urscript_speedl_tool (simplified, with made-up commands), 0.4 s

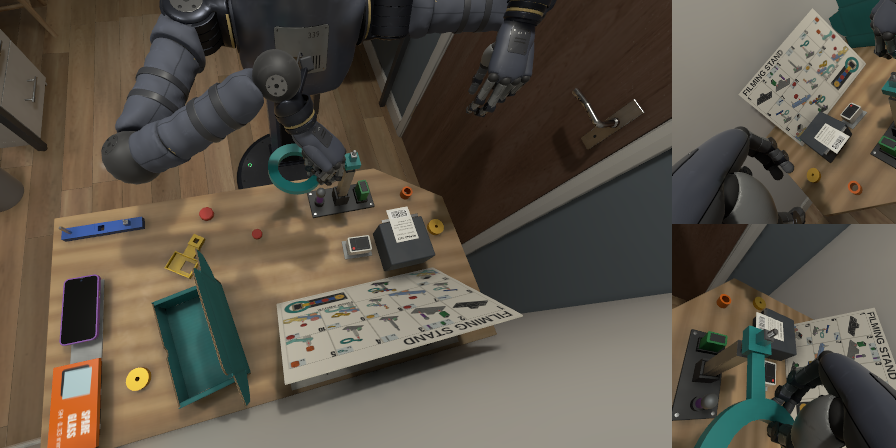R 33 566 332, -13 98 -16, 95 8 -30, 10, tips 14 32 124, 23 55 125, 7 58 125, -10 43 56, -22 41 51. L 338 451 465, 0 100 0, 11 0 99, 37, tips 15 -21 124, 24 -72 126, 6 -73 126, -10 -40 66, -21 -39 59. Base. Camera 784, 11 92 36, 99 -12 0

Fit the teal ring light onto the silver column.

right: speedl(in_tool([0.005, 0.003, 0.023, 0.02, -0.01, 0.02]), a=5)
right: rq_move(255)
right: set_thumb([0.000, 0.000, 0.000])
right: set_index([0.000, 0.000, 0.000])
right: set_middle([0.000, 0.000, 0.000])
right: set_ring([0.000, 0.000, 0.000])
right: set_little([0.000, 0.000, 0.000])
left: speedl(in_tool([0.000, 0.000, 0.000, 0.00, 0.00, 0.00]), a=5)
left: rq_move(157)
left: set_thumb([0.000, 0.000, 0.000])
left: set_index([0.000, 0.000, 0.000])
left: set_middle([0.000, 0.000, 0.000])
left: set_ring([0.000, 0.000, 0.000])
left: set_little([0.000, 0.000, 0.000])
set_base([0.000, 0.000, 0.000])
